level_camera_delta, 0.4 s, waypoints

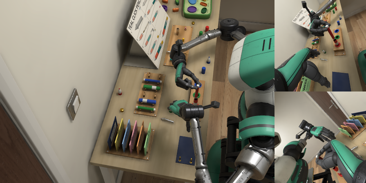R 190 1113 899, 74 8 -67, -67 4 -74, 2, tips 15 34 124, 16 58 126, 7 44 65, -10 42 57, -22 42 52. L 123 1161 764, 0 100 0, 30 0 -95, 96, tips 15 12 123, 21 -106 124, 4 -106 125, -13 -107 122, -28 -104 102. Base. Camera 1298, -5 78 62, 100 6 0

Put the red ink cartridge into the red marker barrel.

R500511501497500499498t501508498i501492497m500500501r500500500l501499501 L500500500 B500500500
